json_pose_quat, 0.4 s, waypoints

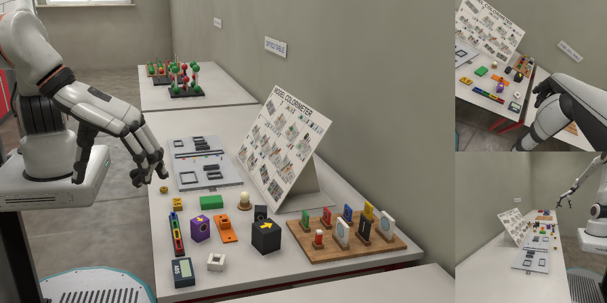R 332 -379 258, 0 0 -100, 100 0 0, 116, tips 21 -16 175, 25 148 177, 6 96 164, -17 103 169, -38 123 154. Base. Camera 479 -1062 592, 8 91 -40, 100 -9 -1
{"arm": {"position": [0.332, -0.379, 0.258], "rotation": [0.000, -0.707, -0.707, 0.000], "gripper": 0.116, "thumb": [0.021, -0.016, 0.175], "index": [0.025, 0.148, 0.177], "middle": [0.006, 0.096, 0.164], "ring": [-0.017, 0.103, 0.169], "little": [-0.038, 0.123, 0.154]}, "base": [0.000, 0.000, 0.000]}

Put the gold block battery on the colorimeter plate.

{"arm": {"gripper": 0.097, "thumb": [0.021, -0.015, 0.175], "index": [0.022, 0.148, 0.176], "middle": [0.009, 0.062, 0.109], "ring": [-0.014, 0.056, 0.100], "little": [-0.030, 0.055, 0.088]}}
